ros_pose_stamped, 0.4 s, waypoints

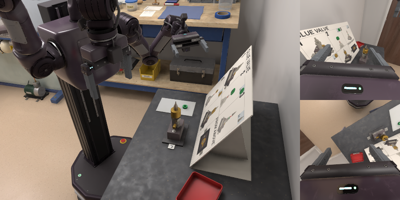R 479 -197 329, 0 0 -100, 0 100 0, 110. L 443 235 242, 77 -63 -7, -63 -77 -5, 110. Base. Camera 937 -513 670, -57 56 -60, 74 67 -7
right_pose: {position: {x: 0.4792, y: -0.1965, z: 0.3289}, orientation: {x: 0.000, y: -1.000, z: 0.001, w: 0.001}}
right_gripper: {position: 0.1100}
left_pose: {position: {x: 0.4435, y: 0.2352, z: 0.2418}, orientation: {x: 0.682, y: -0.264, z: 0.648, w: 0.211}}
left_gripper: {position: 0.1100}
base: {forward: 0.0000, left: 0.0000, turn_left: 0.000}

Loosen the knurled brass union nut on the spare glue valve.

right_pose: {position: {x: 0.4888, y: -0.1487, z: 0.3011}, orientation: {x: 0.033, y: -0.999, z: 0.001, w: 0.002}}
right_gripper: {position: 0.0880}
left_pose: {position: {x: 0.4526, y: 0.2393, z: 0.2216}, orientation: {x: 0.756, y: -0.279, z: 0.561, w: 0.186}}
left_gripper: {position: 0.0700}
